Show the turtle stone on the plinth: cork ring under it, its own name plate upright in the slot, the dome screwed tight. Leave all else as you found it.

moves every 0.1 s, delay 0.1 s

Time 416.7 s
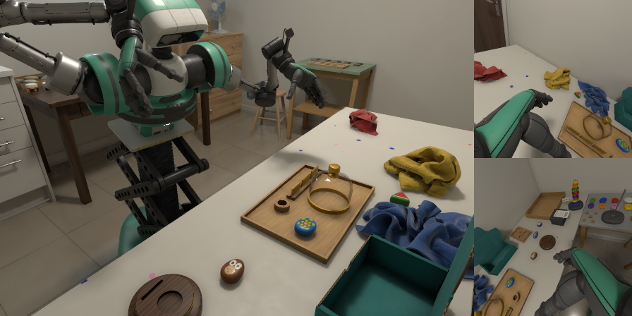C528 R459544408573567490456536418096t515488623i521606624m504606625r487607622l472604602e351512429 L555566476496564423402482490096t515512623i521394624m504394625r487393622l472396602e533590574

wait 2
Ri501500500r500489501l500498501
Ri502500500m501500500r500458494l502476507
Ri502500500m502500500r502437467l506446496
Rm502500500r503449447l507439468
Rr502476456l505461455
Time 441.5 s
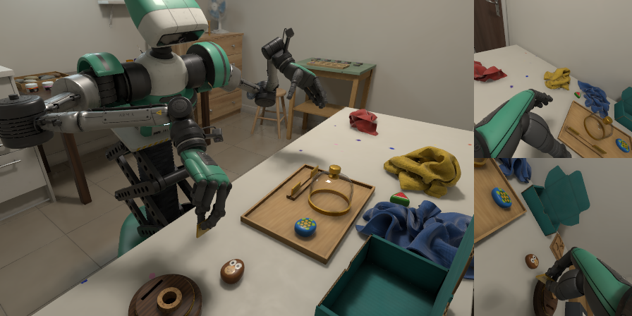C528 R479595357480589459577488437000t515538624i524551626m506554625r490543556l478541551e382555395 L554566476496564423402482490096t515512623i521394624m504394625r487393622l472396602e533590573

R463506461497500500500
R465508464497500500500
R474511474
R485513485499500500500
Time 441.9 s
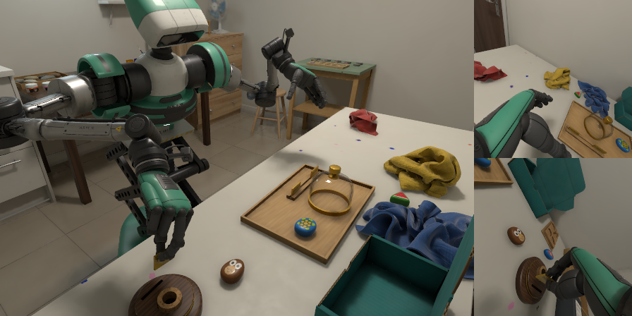C528 R463598341480587456576486437000t515538624i524551626m506554625r490543556l478541551e371557398 L554566476496564423402482490096t515512623i521394624m504394625r487393622l472396602e533590573

R494509494499500500500
R498503499
R500500501
hold
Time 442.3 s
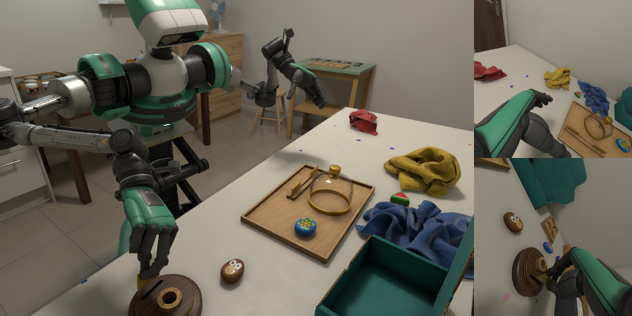C528 R461601338480587455576485437000t515538624i524551626m506554625r490543556l478541551e370558398 L555566476496564423402482490096t515512623i521394624m504394625r487393622l472396602e533590573

hold
R501501501501500500500
R502503502502499501500
R502504503503499501500
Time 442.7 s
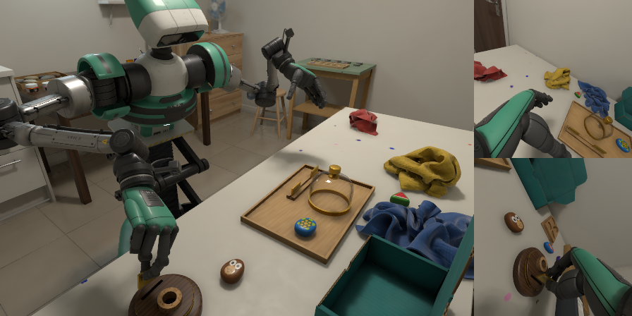C528 R461602339480588456577486437000t515538624i524551626m506554625r490543556l478541551e370558398 L554566476496564423402482490096t515512623i521394624m504394625r487393622l472396602e533590573

R502504503503500501500
R501504500t501512496
R500503497
R499503495
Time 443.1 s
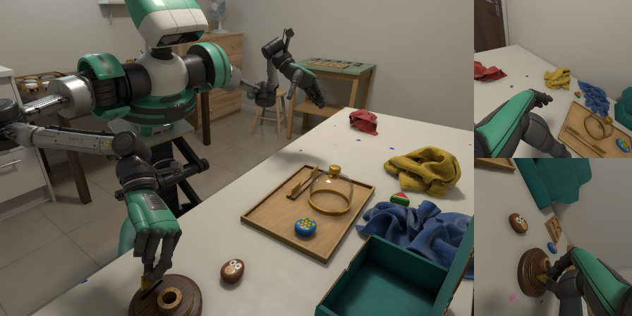C528 R462604339479589459577489437000t514538624i524551626m506554625r490543556l478541551e371558398 L555566476496564423402482490096t515512623i521394624m504394625r487393622l472396602e533590573

R500502496
R500502497
R500502497
R500502499
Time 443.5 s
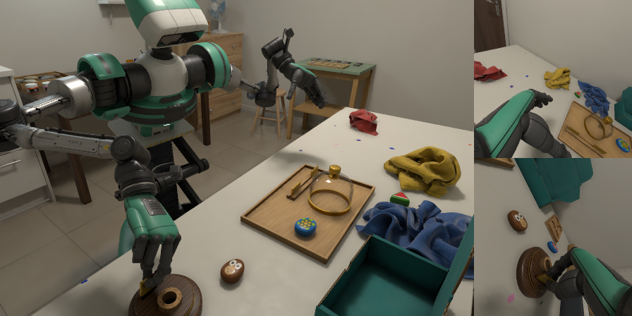C528 R461605337479589459577489437000t514538624i524551626m506554625r490543556l478541551e372558397 L554566476496564423402482490096t515512623i521394624m504394625r487393622l472396602e533590573

R501501501
R501501503501500499500
R501501503502500498500
R499502501504500497500e497496501
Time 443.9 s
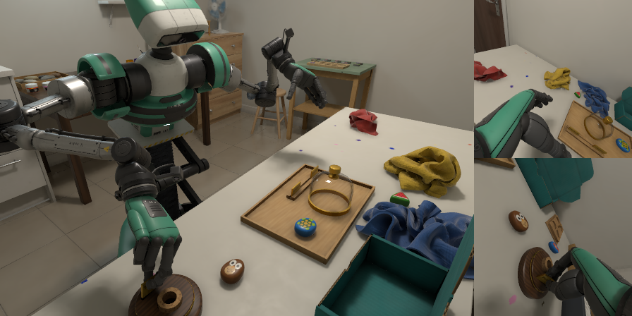C528 R462606338480589460577488437000t514538624i524551626m506554625r490543556l478541551e371558397 L555566476496564423402482490096t515512623i521394624m504394625r487393622l472396602e533590573

R498502499507499496500
R498502498508499495500
R498502497508500495500
hold
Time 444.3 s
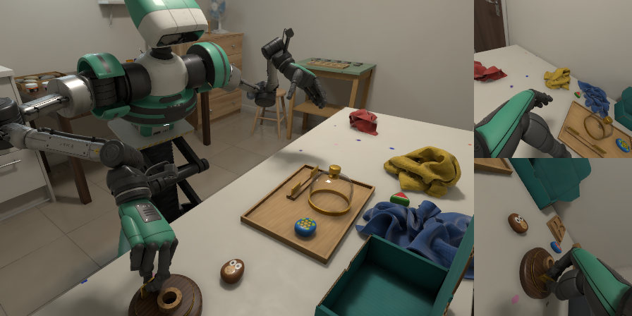C528 R461607337486594469576490436000t514538624i524551626m506554625r490543556l478541551e370557398 L554566476496564423402482490096t515512623i521394624m504394625r487393622l472396602e533590573

hold
hold
R499500500t501509497i499496498m500496498
Rt500503499i500499499m500499499
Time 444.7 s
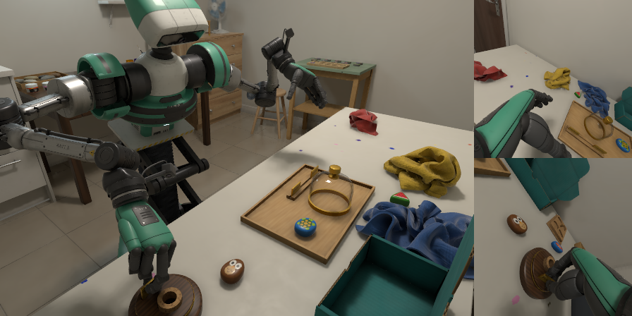C528 R461607337487595470576490436000t514538624i524551626m506554625r490543556l478541551e370557398 L554566476496564423402482490096t515512623i521394624m504394625r487393622l472396602e533590574

Rt500499500i500501500m500501500
Rt500499500m500501500
Rt500498500i500502500m500502500
Rt500498500i500502500m500502500
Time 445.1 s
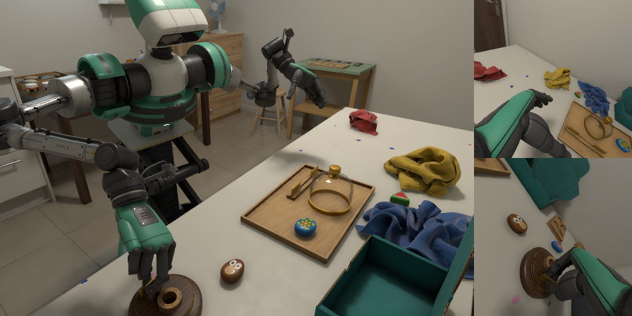C528 R461607337487595470576490436003t514536624i524553626m506556625r490543556l478541551e370557398 L554566476496564423402482490096t515512623i521394624m504394625r487393622l472396602e533590573

Rt500495500i499507500m500506500r500499501l500499501
Rt501496500i499510500r500499502
Ri500507500r500499505l500499504
Rr500499504l501499504
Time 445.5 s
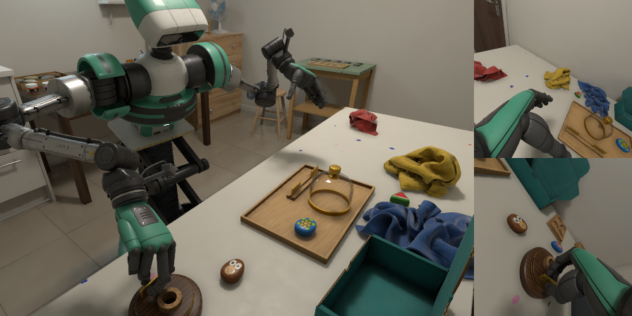C528 R461607337487595470576490436015t515532624i523562626m506561625r490542558l478540552e370557398 L554566476496564423402482490096t515512623i521394624m504394625r487393622l472396602e533590574

R500498501r500499507l501499506
R500492501
R500486500r500499504l500500504
R500483500r500500502l500500502
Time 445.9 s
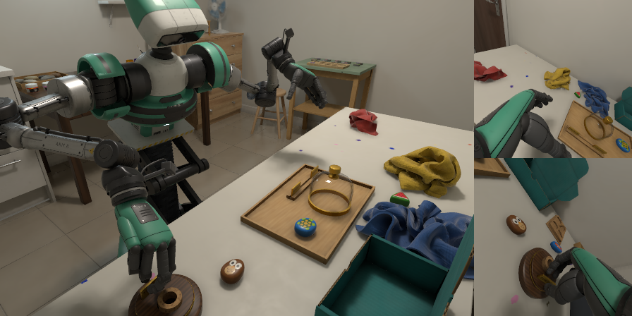C528 R461605337487595470576490436015t515531624i524562626m506562625r490540565l479539558e370557398 L554566476496564423402482490096t515512623i521394624m504394625r487393622l472396602e533590573

R500484500
R500490500i500500499r500500501
hold
hold
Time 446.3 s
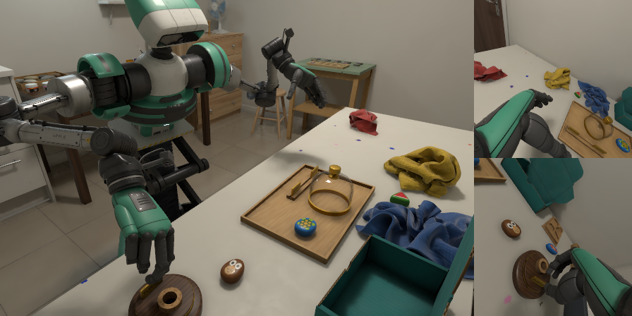C528 R461600337487595470576490436015t515531624i524562625m506562625r490540566l478539559e370556398 L554566476496564423402482490096t515512623i521394624m504394625r487393622l472396602e533590574

hold
R506494504502500498500t500497500i500503500m500504500
R514488508503501497500t500491500i500509500m500509500
R527487514505501496500t500486500i500514501m500514501
R538489519508501495500t500483500i500517501m500517501
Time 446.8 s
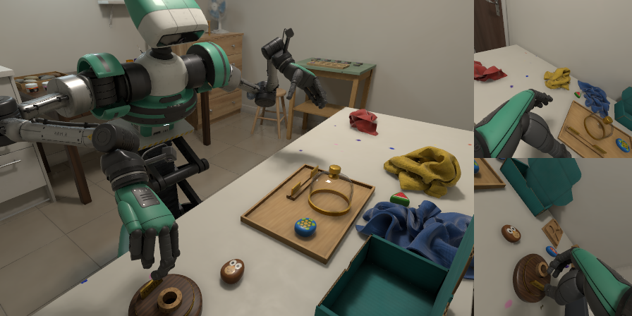C528 R465597340490596473575490435026t515526624i524567625m506568625r490540566l478539559e374556397 L554566476496564423402482490096t515512623i521394624m504394625r487393622l472396602e533590573

R543492523509501494500t500483500i500517500m500517500e529496493
R545494524509501493500e530496494
R545497524509501493500e531498495
R545500524509502493500
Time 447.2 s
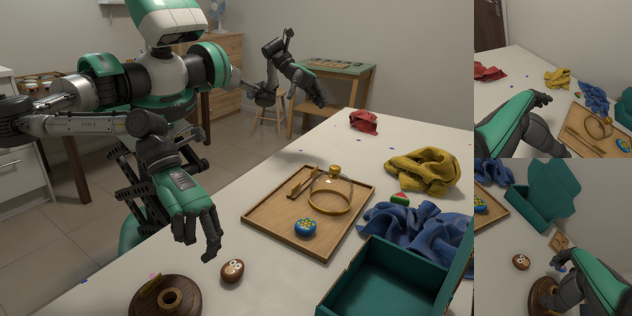C528 R484595349498599486573492433063t515508625i524586625m506586625r490540566l478539559e387554394 L554566476496564423402482490096t515512623i521394624m504394625r487393622l472396602e533590573

R545500523509502493500
R545501524509501493500
R545503524509501493500
R545504524510501493500e534503503
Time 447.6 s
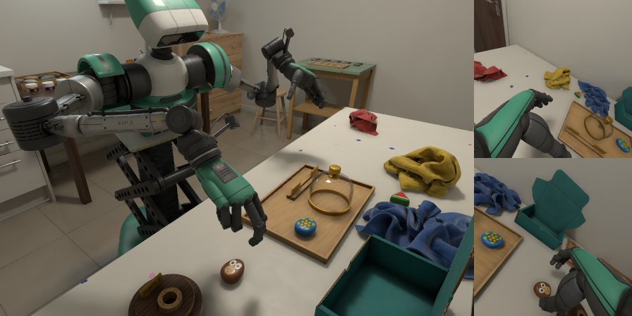C528 R504595360508600500571494430065t515507624i524587625m506587625r490540566l478539559e401556393 L554566476496564423402482490096t515512623i521394624m504394625r487393622l472396602e533590573

R545506523510501493500e534502505
R544507523509502494500
R543510523509502494500
R540512522508501494500
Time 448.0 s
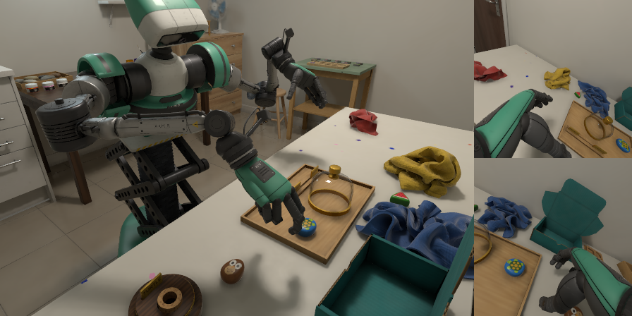C528 R524598370517598514569498428065t515507624i524587625m506587625r490540566l478539559e416558396 L554566476496564423402482490096t515512623i521394624m504394625r487393622l472396602e533590573

R531511516506501495500
R520509510504501496500
R509505505
R502502502501500499500
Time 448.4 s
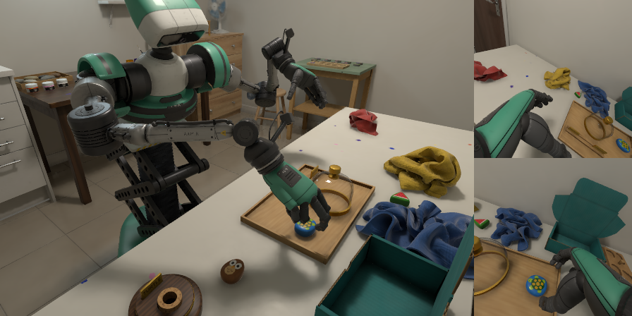C528 R536603376523595521568500427065t515507624i524587625m506587625r490540566l478539559e424561399 L555566476496564423402482490096t515512623i521394624m504394625r487393622l472396602e533590573

R500499500
hold
R500500501t500503500i500497500m500497500
R499506503500502500500t500505500i500495500m500495500
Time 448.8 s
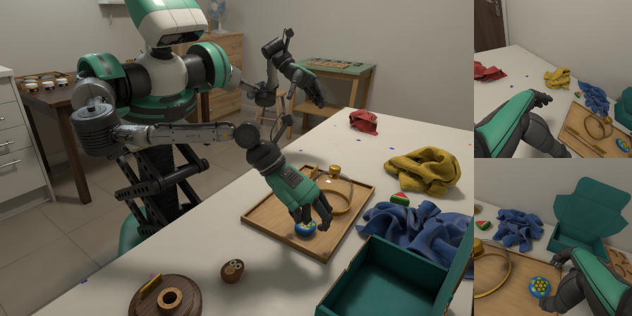C528 R536603376524595522568500427065t515507624i524587625m506587625r490540566l478539559e424562399 L555566476496564423402482490096t515512623i521394624m504394625r487393622l472396602e533590574

R499513506500504500500t500504500i500498500m500499500
R501517506500504500500t501514499i499494500m500494499r500500498l500500499
R503518506500503500500t500501500i500499500m500499500r499500500l501500500e503504502
R504517505t501509499i499493500m500494500r500500499l501500499e504503502
